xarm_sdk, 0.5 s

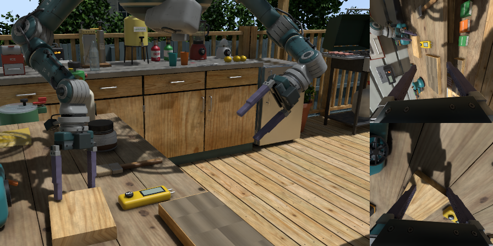R 221 -330 35, 24 -10 -97, -41 89 -19, 80. L 319 87 168, -3 -79 -61, -1 61 -79, 80. Camera 1005 -446 431, -85 43 -29, 45 89 1
right.set_servo_cartesian([221.4, -329.7, 35.3, -168.6, 9.9, -153.1])
right.set_gripper_position(850)
left.set_servo_cartesian([318.6, 86.6, 168.1, -127.7, -1.5, 179.1])
left.set_gripper_position(850)

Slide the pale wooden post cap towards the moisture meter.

right.set_servo_cartesian([193.6, -304.7, 30.1, -169.7, 10.0, -174.5])
left.set_servo_cartesian([317.7, 87.5, 167.9, -127.7, -1.6, 179.1])
